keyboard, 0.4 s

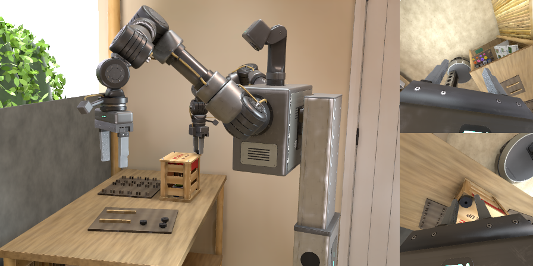R 1 411 2152, 0 100 0, 51 0 -86, 38. L -205 235 1097, 1 100 0, -62 1 78, 80. Base. Camera 618, 0 15 99, 100 -2 0

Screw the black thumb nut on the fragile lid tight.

R> d1 q2 x38
